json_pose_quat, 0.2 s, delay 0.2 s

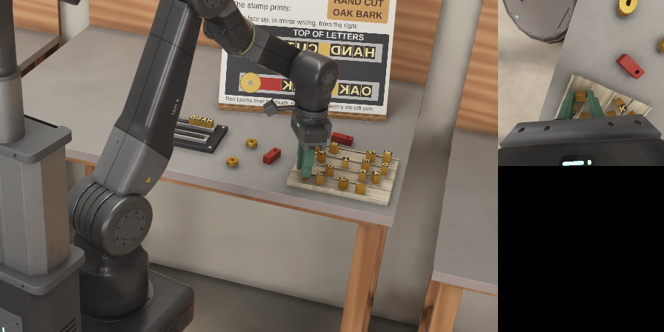R 510 -183 884, 0 0 -100, 75 66 0, 24. Camera -920 -749 1800, 77 38 -52, 48 -88 7
{"arm": {"position": [0.510, -0.183, 0.884], "rotation": [0.000, -0.413, -0.911, 0.002], "gripper": 0.024}}

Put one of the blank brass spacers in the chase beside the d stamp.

{"arm": {"position": [0.510, -0.182, 0.883], "gripper": 0.010}}
